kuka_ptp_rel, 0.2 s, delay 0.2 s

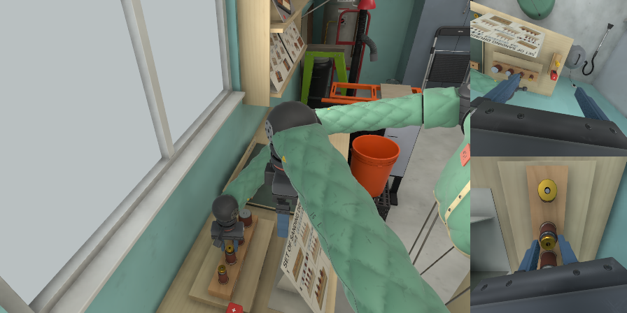R joints 75 11 -92 75 -104 81 -33, 834 132 146, 1 0 -100, 99 16 1, 37. L joints 105 64 -83 121 106 -104 60, 619 319 583, 0 0 -100, 0 100 0, 110. Torso joints 863. Base. Camera 581 770 1058, 25 -77 -59, -96 -26 -6

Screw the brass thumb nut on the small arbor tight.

R: PTP_REL {A1 0.89, A2 -0.09, A3 -1.43, A4 0.03, A5 1.01, A6 -0.95, A7 -22.94}
